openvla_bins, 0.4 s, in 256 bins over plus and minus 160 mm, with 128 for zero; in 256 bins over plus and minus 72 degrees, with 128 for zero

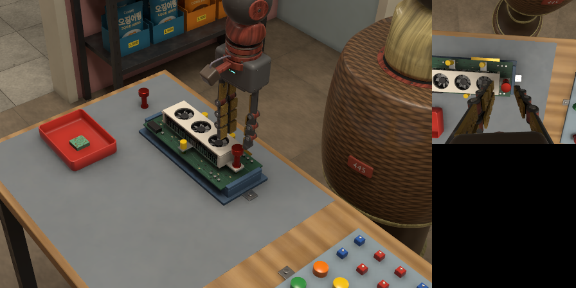R 41 -22 1201, -4 76 64, 72 47 -51, 42. Camera 885, 3 -77 -64

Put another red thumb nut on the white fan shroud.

91 93 157 130 75 83 81
